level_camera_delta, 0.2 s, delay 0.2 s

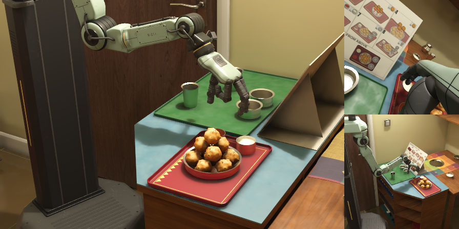R 141 750 1585, 0 100 -1, 75 -1 -66, 102, tips 19 -5 149, 31 117 150, 8 115 150, -13 49 79. Camera 861, -2 44 90, 100 3 0

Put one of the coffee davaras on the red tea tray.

R546466571501500500505t500498500i500503500m500503500r500500500
